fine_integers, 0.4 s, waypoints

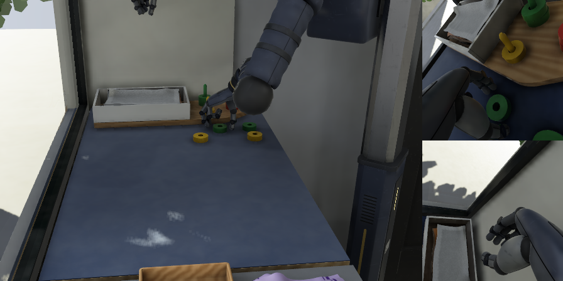R 623 195 1293, 0 0 -100, 99 13 0, 20, tips 15 29 124, 21 64 125, 4 65 125, -13 65 121, -28 66 109. L 364 159 957, 0 0 -100, -98 -21 0, 63, tips 15 -8 125, 24 -86 125, 7 -86 125, -10 -40 66, -21 -40 59. Base. Camera -416 1414 1544, 50 -77 -40, -84 -55 1
62280,19540,129334,20742,23540,41,2009,1489,2926,12444,2095,6404,12511,392,6467,12505,-1293,6461,12140,-2754,6641,10893,36427,15917,95733,-24468,19692,-25,6335,1540,-771,12497,2383,-8602,12545,676,-8609,12544,-985,-4037,6578,-2145,-3955,5902,0,0,0

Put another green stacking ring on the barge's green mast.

62290,19543,129323,20742,23540,39,1990,1501,2900,12439,2099,6429,12495,390,6460,12507,-1296,6467,12137,-2750,6647,10891,36442,15932,95119,-24477,19691,-44,6347,1543,-756,12495,2378,-8594,12543,672,-8626,12546,-988,-4039,6544,-2121,-3956,5903,2,2,-3
